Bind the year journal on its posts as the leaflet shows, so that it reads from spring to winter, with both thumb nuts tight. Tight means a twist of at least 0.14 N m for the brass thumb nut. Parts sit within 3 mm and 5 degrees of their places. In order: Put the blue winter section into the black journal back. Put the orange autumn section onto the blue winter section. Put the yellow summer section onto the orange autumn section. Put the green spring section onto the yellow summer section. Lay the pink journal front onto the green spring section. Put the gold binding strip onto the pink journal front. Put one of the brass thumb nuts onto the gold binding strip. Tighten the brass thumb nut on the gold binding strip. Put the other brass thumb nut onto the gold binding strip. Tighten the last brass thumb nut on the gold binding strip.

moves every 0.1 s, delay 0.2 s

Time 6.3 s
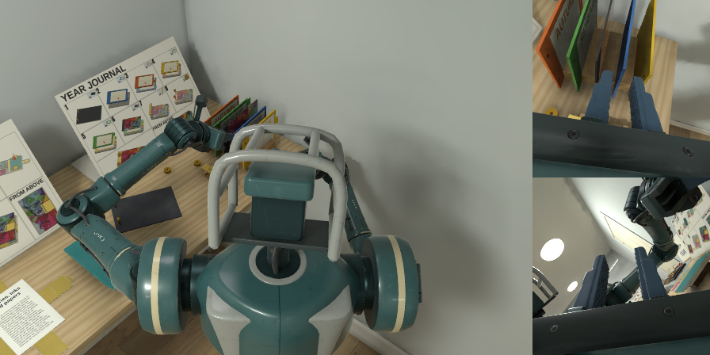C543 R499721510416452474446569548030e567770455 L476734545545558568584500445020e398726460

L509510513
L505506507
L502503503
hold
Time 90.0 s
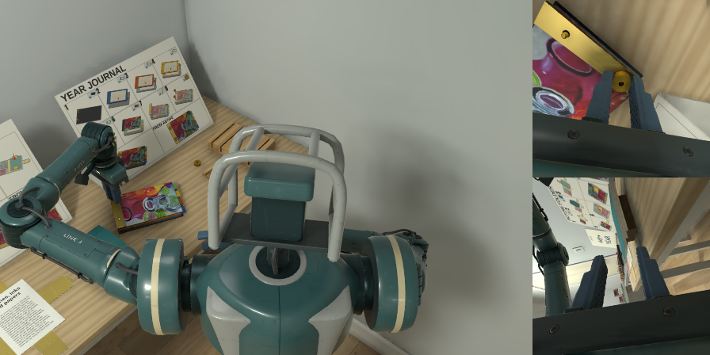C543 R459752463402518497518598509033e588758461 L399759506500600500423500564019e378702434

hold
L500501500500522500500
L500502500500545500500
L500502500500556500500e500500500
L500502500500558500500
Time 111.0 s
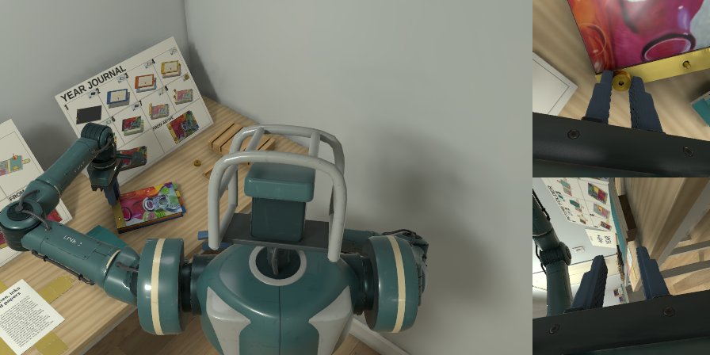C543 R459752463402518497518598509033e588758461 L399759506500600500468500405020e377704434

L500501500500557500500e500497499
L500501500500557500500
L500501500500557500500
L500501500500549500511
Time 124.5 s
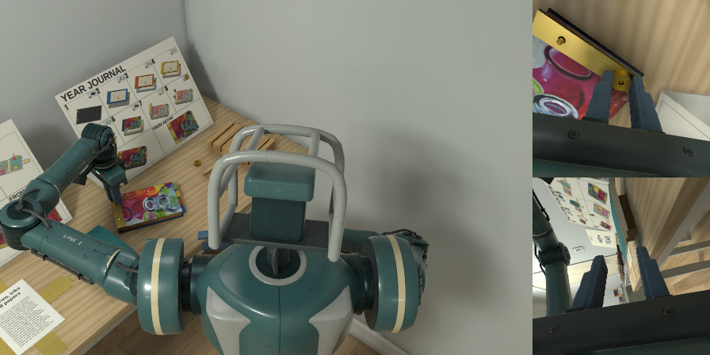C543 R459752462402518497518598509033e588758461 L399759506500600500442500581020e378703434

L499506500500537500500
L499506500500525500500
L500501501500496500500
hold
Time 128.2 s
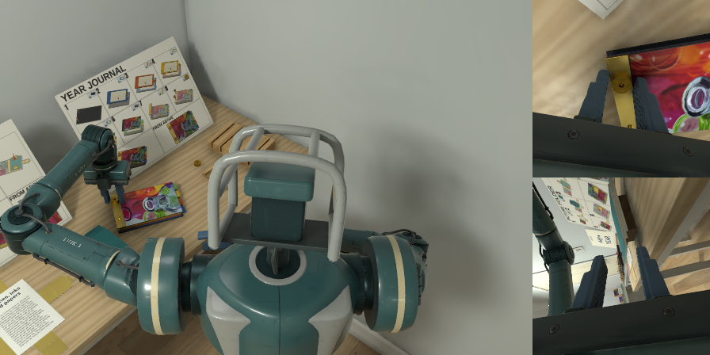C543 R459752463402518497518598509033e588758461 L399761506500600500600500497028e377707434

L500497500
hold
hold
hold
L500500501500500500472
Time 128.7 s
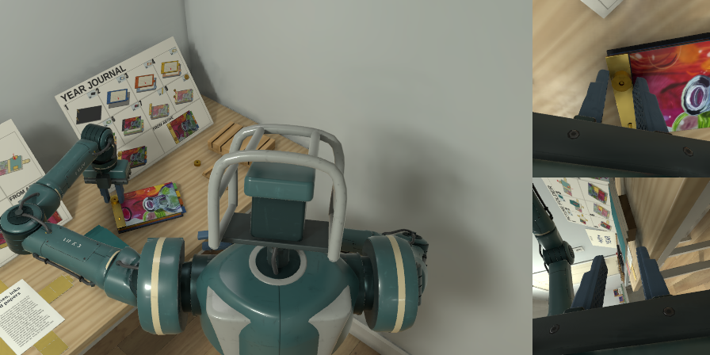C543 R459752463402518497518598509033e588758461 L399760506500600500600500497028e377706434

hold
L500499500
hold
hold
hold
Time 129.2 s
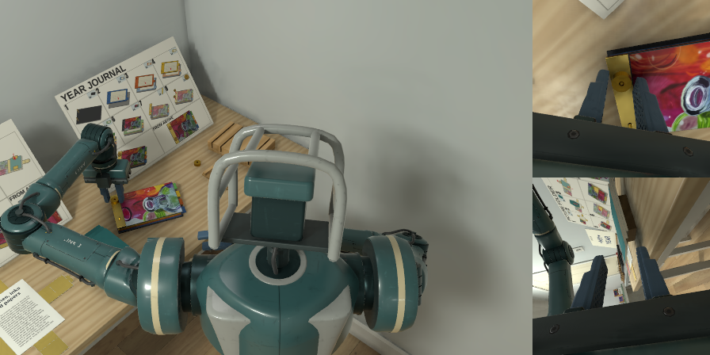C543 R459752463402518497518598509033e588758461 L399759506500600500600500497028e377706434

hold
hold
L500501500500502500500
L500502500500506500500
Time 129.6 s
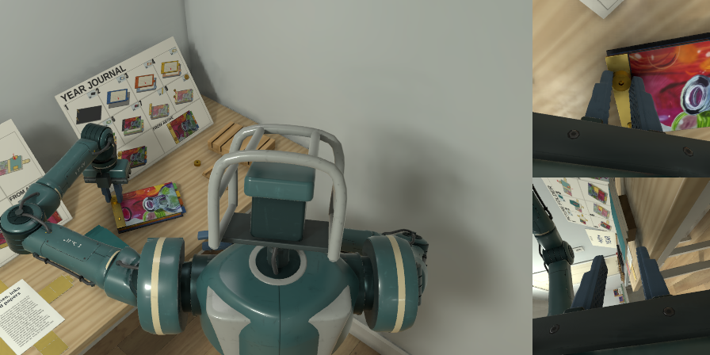C543 R459752463402518497518598509033e588758461 L399759506500600500600500497020e377706434

L500502500500511500500
L500502500500515500500
L500502500500513500500
L500502500500507500500
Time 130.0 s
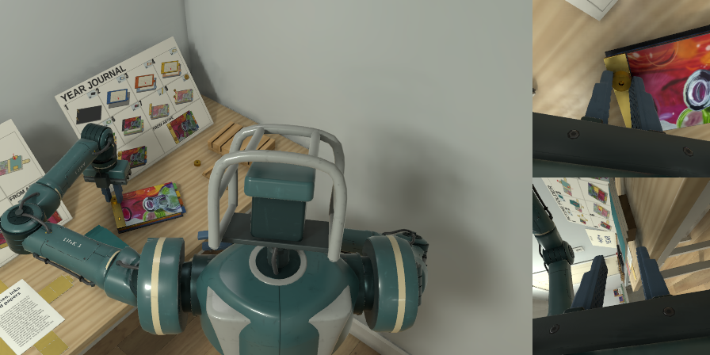C543 R459752463402518497518598509033e588758461 L399759506500600500599500484020e377707434

hold
hold
L500502500499506500500
L500502500499512500500
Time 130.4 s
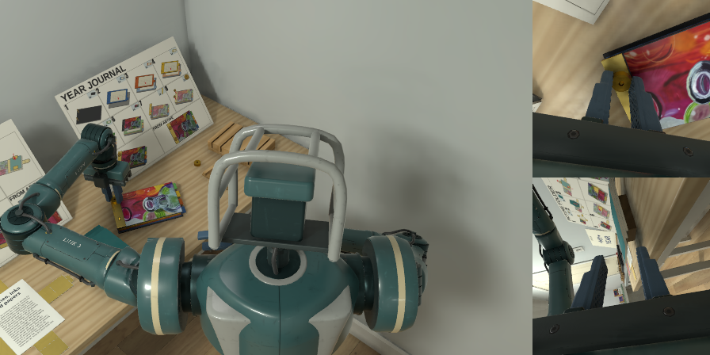C543 R459752463402518497518598509033e588758461 L399760506500600500598500478020e377707434

L500502499500514500500
L500502499500513500500
L500502499500508500500
L500502500
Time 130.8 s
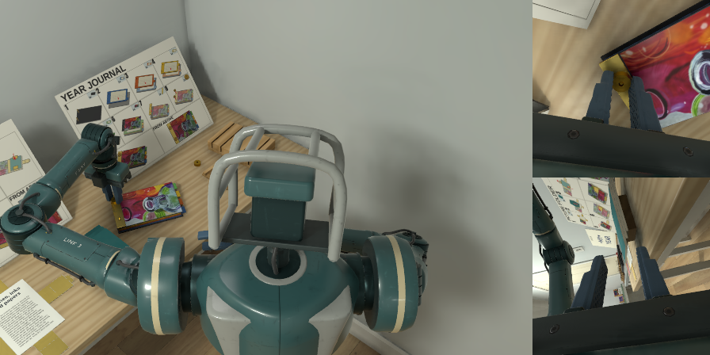C543 R459752463402518497518598509033e588758461 L399760506500600500592500460019e377707434

hold
hold
L500502500500505500500
L500503500500510500500
L500503500499512500500
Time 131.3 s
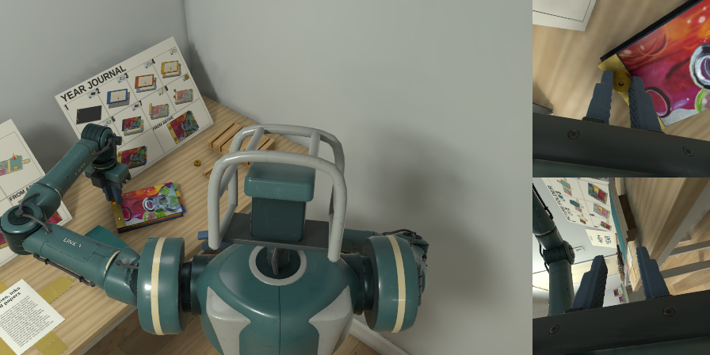C543 R459752463402518497518598509033e588758461 L399760506500600500591500459019e377707434

L500503500499511500500
L500503500500507500500
hold
hold
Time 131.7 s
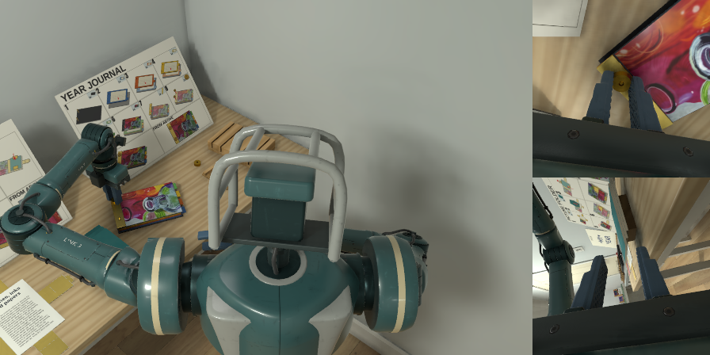C543 R459752463402518497518598509033e588758461 L399760506500600500584500446019e377707434

L500503500500505500500
L500503500500510500500
L500503500500512500500
L500503500499511500500
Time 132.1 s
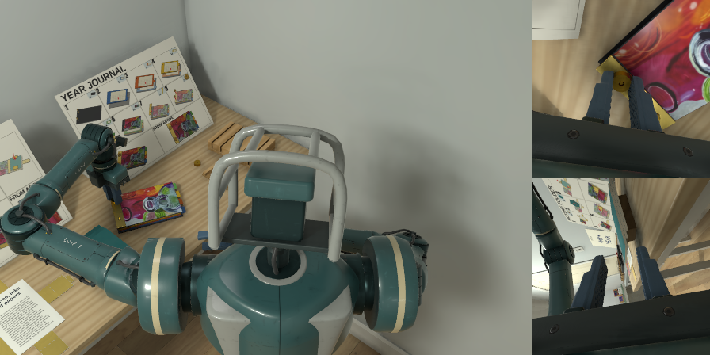C543 R459752463402518497518598509033e588758461 L399760506500600500581500442019e377707434

L500503500499507500500
hold
L500503499500502500500
hold
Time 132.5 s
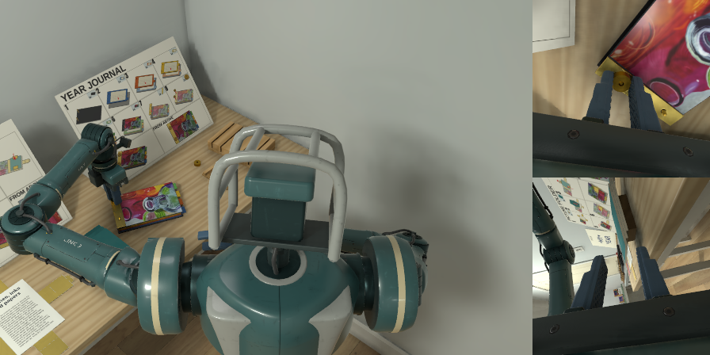C543 R459752463402518497518598509033e588758461 L399760506500600500574499433019e377707434

hold
L500503500500506500500
L500503500500511500500e500497499
L500503500500509500500
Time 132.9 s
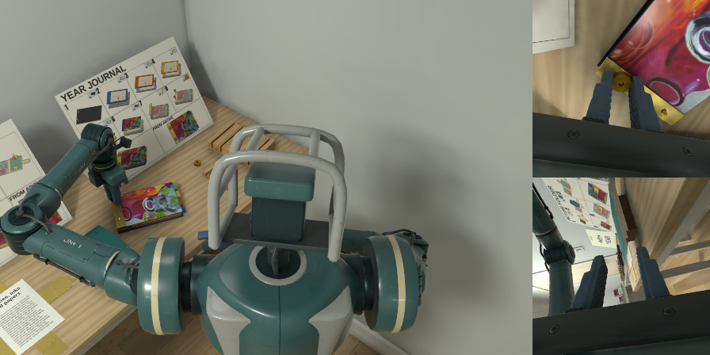C543 R459752463402518497518598509033e588758461 L399760506500600500573500432019e377707434

hold
hold
L500501499499501500518
L500500499
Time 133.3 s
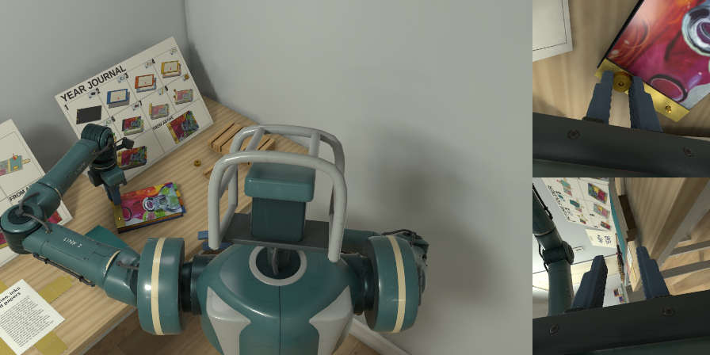C543 R459752463402518497518598509033e588758461 L399760506500600500567500426019e377706434

hold
hold
hold
hold
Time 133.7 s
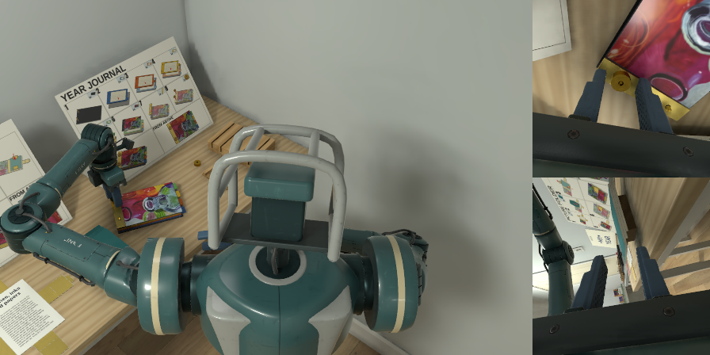C543 R459752463402518497518598509033e588758461 L399760506500600499566499425037e377706434

hold
L500496500
L500491501
L503484503500497500500
L507480506500494500500
L514480513499487500500
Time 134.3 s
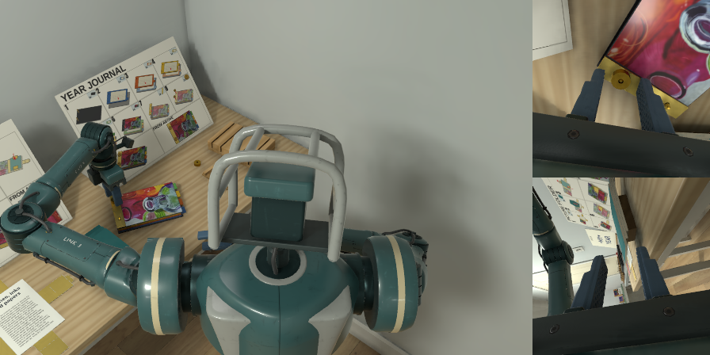C543 R459752463402518497518598509033e588758461 L399757506500600499567499425037e378705435

L521484520498481500505
L532491529497476500500
L539497534497472501500
L543501537498470501500
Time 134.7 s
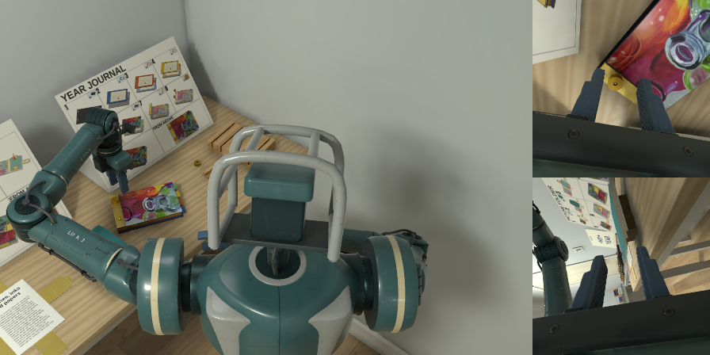C543 R459752463402518497518598509033e588758461 L406750513501600498581498441042e384702445

L544502537499470501500
L545503537500470501500
L544504537501471502500
L544504537502471502500
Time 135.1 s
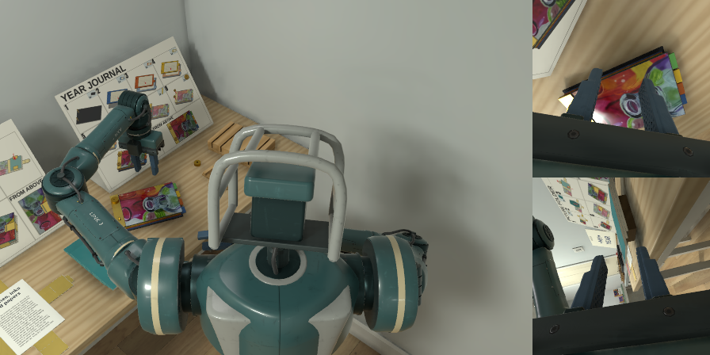C543 R459752463402518497518598509033e588758461 L424750528501600495598498481042e400701462

L543505536502471502500
L537508532503472502500
L530511527503474501500
L519512519503478501500
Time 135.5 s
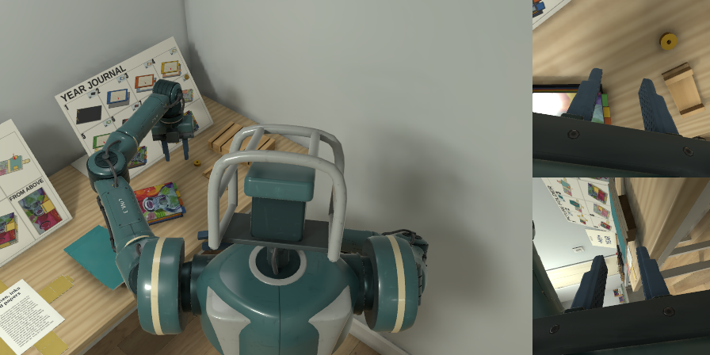C543 R459752463402518497518598509033e588758461 L442752543500600497597500523042e421702475

L511511511502483501500
L505508505501490500500
L502506502500495500500
hold
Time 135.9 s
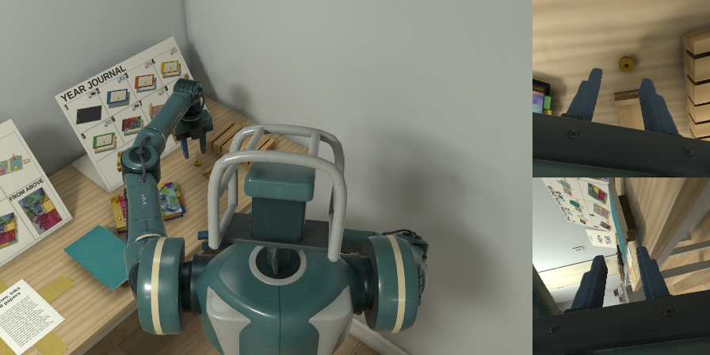C543 R459752463402518497518598509033e588758461 L450756550499600500586501550042e430705478

hold
hold
L499503500
L499507501
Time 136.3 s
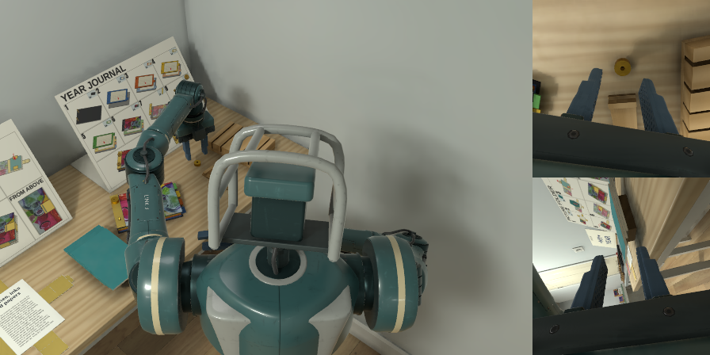C543 R459752463402518497518598509033e588758461 L450757551500600500585501552042e431705478

L500513501501500500500
L500516502
L499515501
L500512501
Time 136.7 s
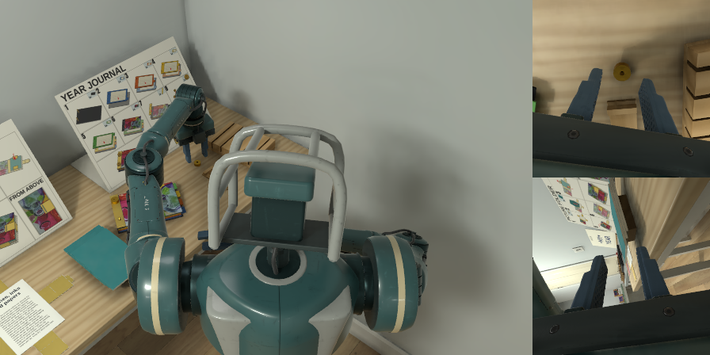C543 R459752463402518497518598509033e588758461 L450763551500600500585500553042e430707478

L500507500
L500504500
hold
hold
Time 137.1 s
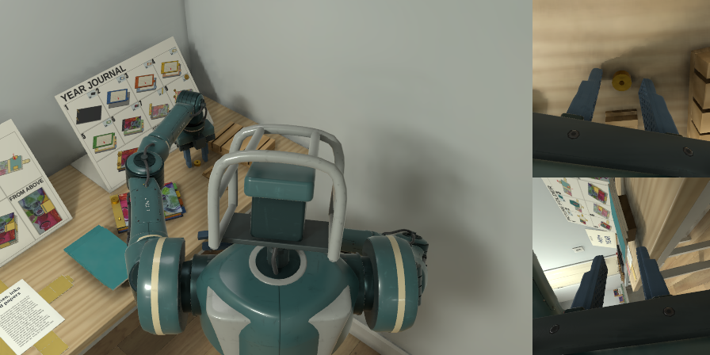C543 R459752463402518497518598509033e588758461 L450765551500600501585500552042e430709478

L500500500500500499460
L500500500500500499460
L500500500500500500463
hold
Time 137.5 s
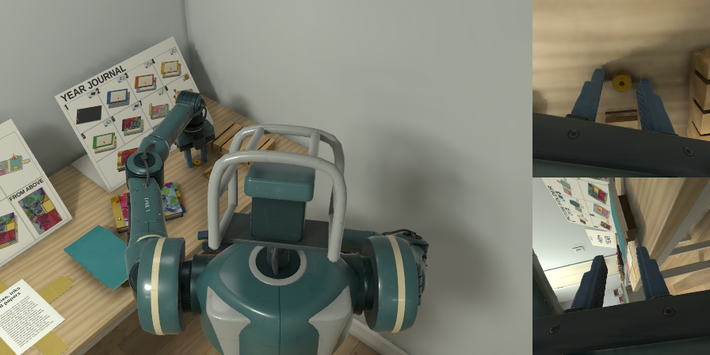C543 R459752463402518497518598509033e588758461 L450766551500600500585499553028e430709478

hold
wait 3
L500495500
L500489499
L497483496499499500500
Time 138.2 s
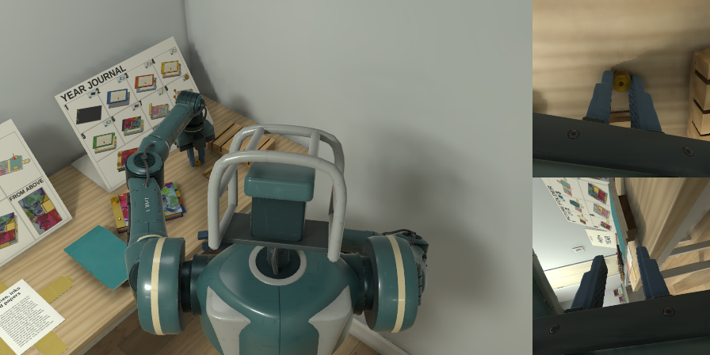C543 R459752463402518497518598509033e588758461 L450765551500600500585500552019e430709478

L492479491498498500500
L484477483497497500500
L477478474496496500500e463482485
L471483465495495500500e454485478
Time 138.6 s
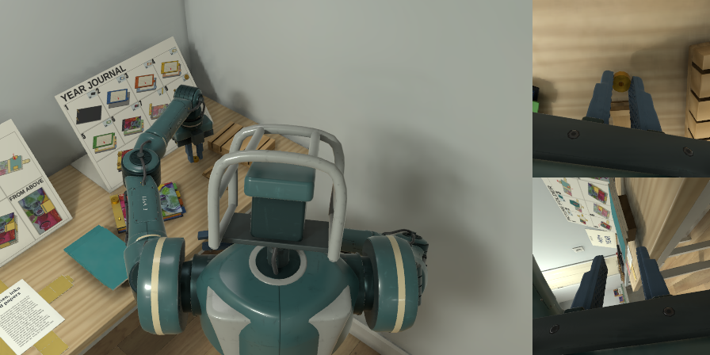C543 R459752463402518497518598509033e588758461 L448758549500600499584501554019e425704476

L467488458495495500500
L466492453496496500500
L467494451497497500500
L469496450
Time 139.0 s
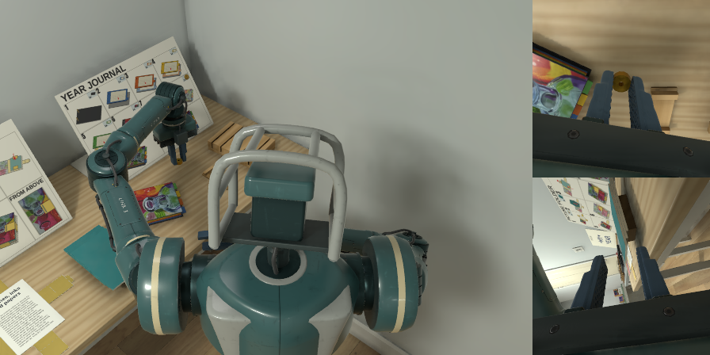C543 R459752463402518497518598509033e588758461 L435752533499600493580504559019e404700465

L471497452498498500500
L473499455499493500500
L475500459501486501500
L477501465502476501500
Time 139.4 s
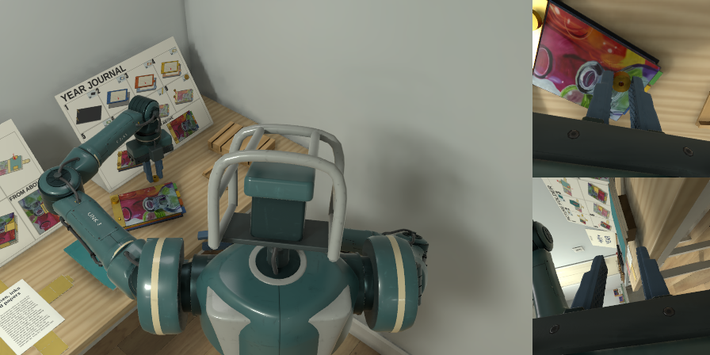C543 R459752463402518497518598509033e588758461 L422750513500600492578506562019e387700449

L480501471502468502500
L482502476501462502500
L482502478502458502500
L483503481502457501500
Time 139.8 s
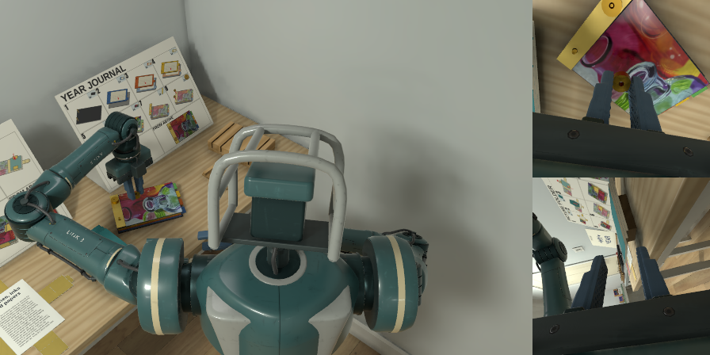C543 R459752463402518497518598509033e588758461 L413750499500600495550504587019e378703434

L485504484503456501500e491503475
L489506488502456501500
L493507492501457500500
L496508496500461500500
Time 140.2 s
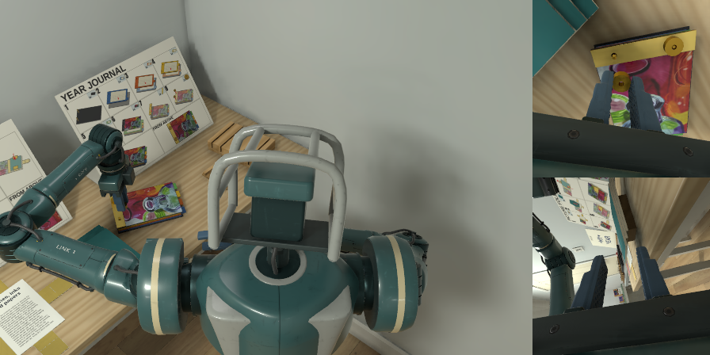C543 R459752463402518497518598509033e588758461 L407752491500600499489501599019e374705424

L498506498500467500500
L500504499500477500500
L500503500500486500500
L500502501500493500500
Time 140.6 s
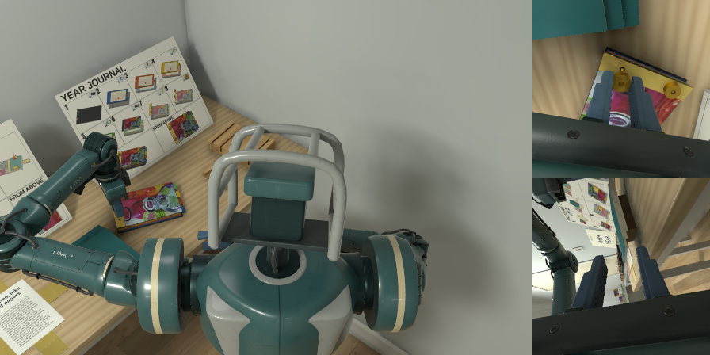C543 R459752463402518497518598509033e588758461 L405755490500600500441500580019e373706422

hold
hold
hold
L499501500
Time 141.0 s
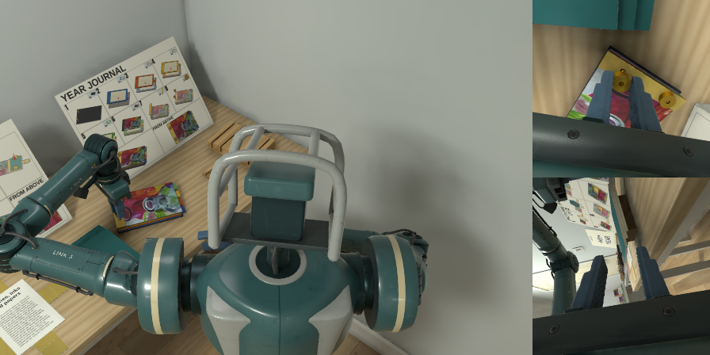C543 R459752463402518497518598509033e588758461 L405755490500600500434500575019e373706422

L499502499
L498504499
L498505500
L499505500
L500505500
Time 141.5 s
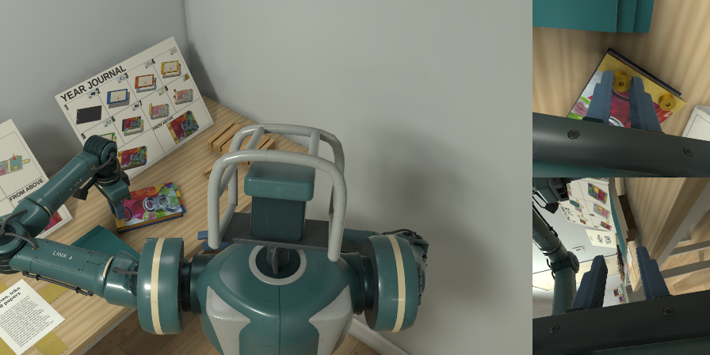C543 R459752463402518497518598509033e588758461 L405757490500600500434500575019e373707421

L500505500
L500505500
hold
L500501499
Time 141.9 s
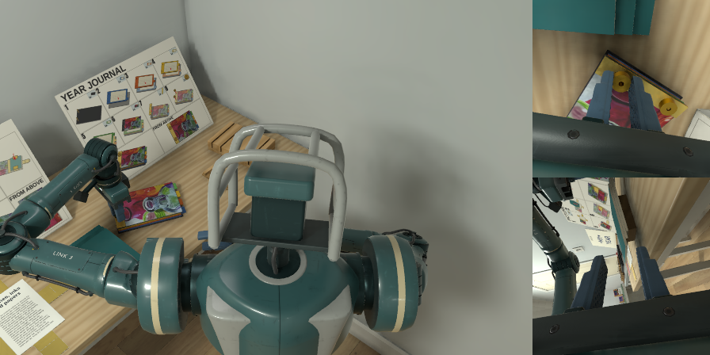C543 R459752463402518497518598509033e588758461 L405759490500600500434500575019e373707421

L500501500
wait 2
L500501500500522500500
L500501500500545500500
L500501500500556500500
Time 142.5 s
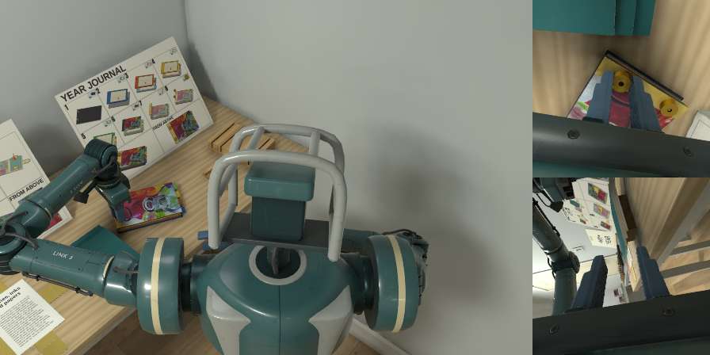C543 R459752463402518497518598509033e588758461 L405759490500600500443500582019e373707421

L500501500500557500500e500499499
L500501500500557500500
L500501500501557500500
L500501500501557500500
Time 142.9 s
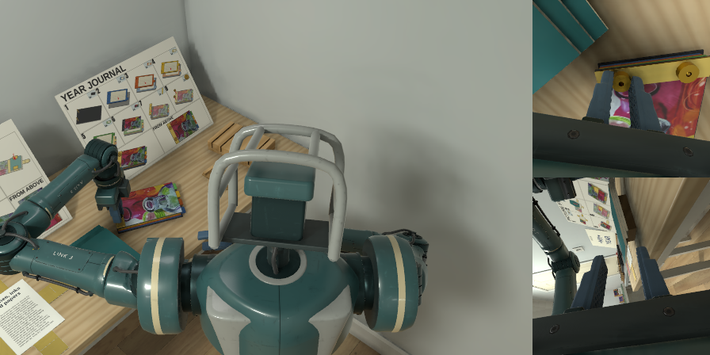C543 R459752463402518497518598509033e588758461 L405759490500600499520500598019e373707422

L500501500500554500500
L500501500500542500500e501496500
L500501500500527500500
L500501500500520500500
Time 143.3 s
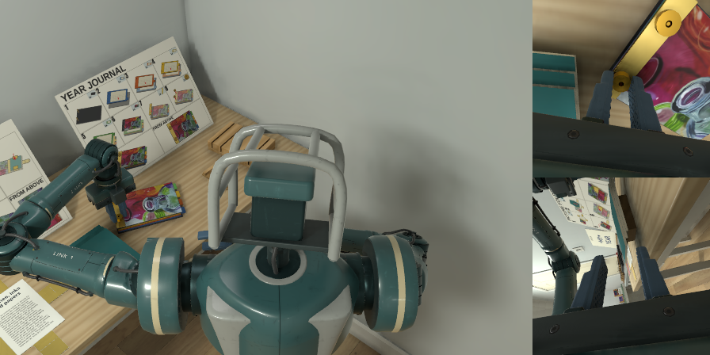C543 R459752463402518497518598509033e588758461 L405759490500600500581500559019e373707422

L500501499500519500500
L500501499500519500500
L500501500500521500500
L500501500500534500500
